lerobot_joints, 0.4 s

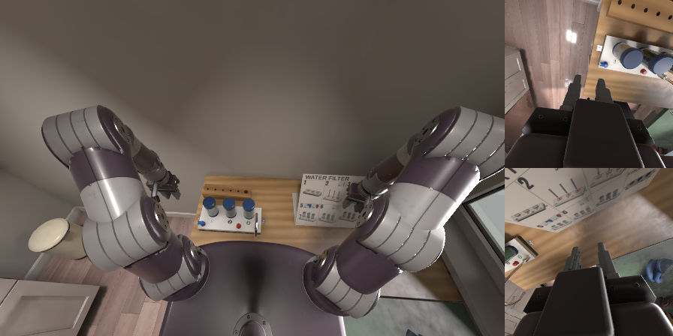R joints 33 26 9 123 0 21 -19, 332 -365 284, 1 0 -100, -25 -97 0, 34. L joints 32 12 35 108 1 26 -32, 334 356 281, 0 -1 -100, 1 -100 1, 30. Torso joints 871. Base. Camera 15 6 937, 59 4 -81, 7 -100 0
{"right_j1.pos": 33.1, "right_j2.pos": 26.3, "right_j3.pos": 8.7, "right_j4.pos": 123.5, "right_j5.pos": 0.1, "right_j6.pos": 21.0, "right_j7.pos": -18.6, "right_grip.pos": 36, "left_j1.pos": 31.6, "left_j2.pos": 11.7, "left_j3.pos": 34.7, "left_j4.pos": 107.9, "left_j5.pos": 0.6, "left_j6.pos": 25.9, "left_j7.pos": -31.6, "left_grip.pos": 32, "t1.pos": 870.7, "forward.pos": 0.0, "left.pos": 0.0, "turn_left.pos": 0.0}

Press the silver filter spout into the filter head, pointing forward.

{"right_j1.pos": 33.0, "right_j2.pos": 26.2, "right_j3.pos": 8.7, "right_j4.pos": 123.5, "right_j5.pos": 0.0, "right_j6.pos": 21.0, "right_j7.pos": -18.4, "right_grip.pos": 36, "left_j1.pos": 32.0, "left_j2.pos": 11.8, "left_j3.pos": 34.8, "left_j4.pos": 107.7, "left_j5.pos": 0.2, "left_j6.pos": 25.4, "left_j7.pos": -31.6, "left_grip.pos": 32, "t1.pos": 870.7, "forward.pos": 0.2, "left.pos": 0.1, "turn_left.pos": 0.0}
